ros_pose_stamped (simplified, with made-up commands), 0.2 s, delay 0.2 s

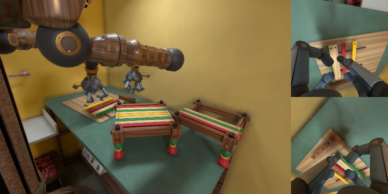R 731 2 134, 5 14 -99, -100 7 -4, 15, tips 0 0 179, 34 0 132, 0 34 132, -34 0 132. L 441 131 129, 12 24 -96, -58 80 13, 15, tips 0 0 179, 34 0 132, 0 -34 132, -34 0 132. Base. Camera -152 -633 517, 81 47 -37, 51 -86 3
right_pose: {position: {x: 0.7312, y: 0.0017, z: 0.1336}, orientation: {x: -0.683, y: 0.727, z: 0.036, w: 0.065}}
right_gripper: {position: 0.0148}
right_thumb: {thumb_x: 0.0000, thumb_y: -0.0001, thumb_z: 0.1791}
right_index: {index_x: 0.0340, index_y: 0.0003, index_z: 0.1318}
right_middle: {middle_x: -0.0001, middle_y: 0.0344, middle_z: 0.1319}
right_ring: {ring_x: -0.0344, ring_y: 0.0001, ring_z: 0.1319}
left_pose: {position: {x: 0.4410, y: 0.1305, z: 0.1285}, orientation: {x: -0.299, y: 0.944, z: 0.097, w: 0.095}}
left_gripper: {position: 0.0150}
left_thumb: {thumb_x: 0.0000, thumb_y: 0.0002, thumb_z: 0.1789}
left_index: {index_x: 0.0337, index_y: -0.0003, index_z: 0.1322}
left_middle: {middle_x: -0.0002, middle_y: -0.0345, middle_z: 0.1320}
left_ring: {ring_x: -0.0339, ring_y: -0.0001, ring_z: 0.1320}
base: {forward: 0.0000, left: 0.0000, turn_left: 0.000}

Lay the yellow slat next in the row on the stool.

right_pose: {position: {x: 0.7408, y: 0.1131, z: 0.0994}, orientation: {x: -0.742, y: 0.666, z: 0.040, w: 0.071}}
right_gripper: {position: 0.0146}
right_thumb: {thumb_x: 0.0000, thumb_y: -0.0004, thumb_z: 0.1794}
right_index: {index_x: 0.0341, index_y: 0.0003, index_z: 0.1318}
right_middle: {middle_x: -0.0001, middle_y: 0.0342, middle_z: 0.1318}
right_ring: {ring_x: -0.0345, ring_y: 0.0001, ring_z: 0.1318}
left_pose: {position: {x: 0.4268, y: 0.1895, z: 0.0940}, orientation: {x: -0.384, y: 0.914, z: 0.101, w: 0.080}}
left_gripper: {position: 0.0153}
left_thumb: {thumb_x: 0.0000, thumb_y: 0.0006, thumb_z: 0.1796}
left_index: {index_x: 0.0340, index_y: -0.0004, index_z: 0.1327}
left_middle: {middle_x: -0.0001, middle_y: -0.0347, middle_z: 0.1318}
left_ring: {ring_x: -0.0340, ring_y: -0.0002, ring_z: 0.1319}
base: {forward: 0.0001, left: 0.0001, turn_left: 0.000}
